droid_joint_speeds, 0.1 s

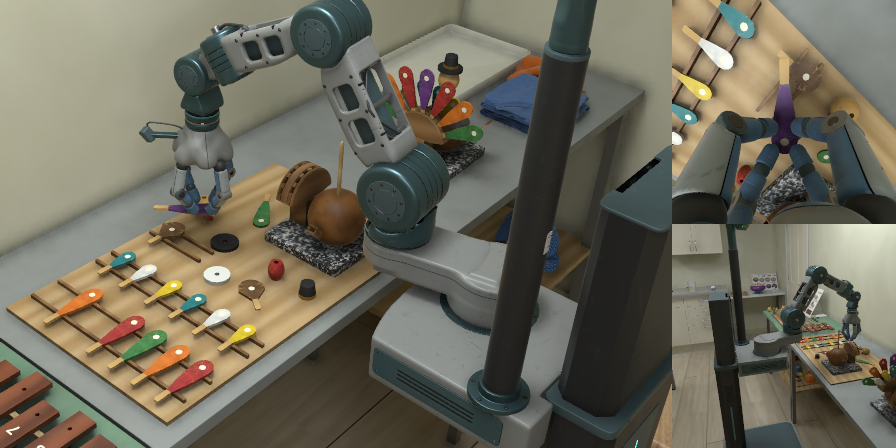R joints -14 6 26 101 0 53 102, 617 90 112, 0 0 -100, -7 -100 0, 27, tips 0 -23 158, 24 0 158, 0 23 157, -22 0 157. Torso joints 586. Base. Camera -515 1151 1114, 51 -66 -56, -76 -64 6

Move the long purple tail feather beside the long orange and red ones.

[-0.21, -0.25, 0.11, -0.16, -0.04, 0.05, -0.36, 0.92, 0.000, 0.000, 0.000, 0.000, 0.000, 0.000, 0.000, 0.000, 0.000, 0.000, 0.000, 0.000, 0.000, 0.000, 0.000, 0.00]
